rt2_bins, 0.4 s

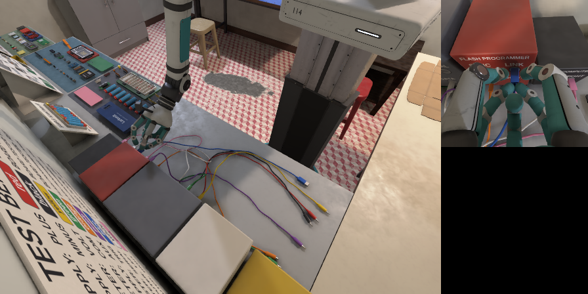R 632 -262 101, 81 12 -57, -39 -61 -69, 23, tips 0 -29 147, 27 -9 146, 6 6 146, 12 -17 93, -7 -4 145. Base. Camera 733 250 669, -40 -45 -80, -72 70 -3

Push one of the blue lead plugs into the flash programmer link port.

0 128 128 128 128 128 128 214 128 128 128 128 128 128 130 132 129 128 128 128 123 128 129 128 128 128
